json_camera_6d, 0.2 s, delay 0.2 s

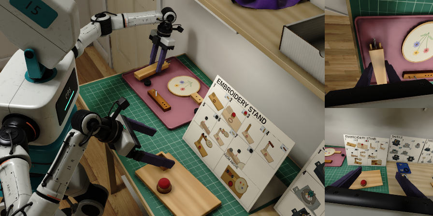R -7 114 1290, 71 30 63, 38 60 -70, 128. L -35 -194 2108, -24 84 48, 61 52 -60, 43. Base. Camera 1275, 0 -76 -65
{"right": {"position": [-0.007, 0.114, 1.290], "rotation": [0.591, -0.741, -0.318, 0.376, 0.602, -0.704], "gripper": 0.128}, "left": {"position": [-0.035, -0.194, 2.108], "rotation": [0.752, -0.154, 0.641, 0.614, 0.515, -0.598], "gripper": 0.043}, "base": [0.000, 0.000, 0.000]}

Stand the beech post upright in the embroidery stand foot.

{"right": {"position": [-0.007, 0.114, 1.289], "rotation": [0.591, -0.741, -0.319, 0.376, 0.602, -0.704], "gripper": 0.128}, "left": {"position": [-0.035, -0.217, 2.088], "rotation": [0.752, -0.152, 0.642, 0.615, 0.515, -0.598], "gripper": 0.033}, "base": [0.000, 0.000, 0.000]}
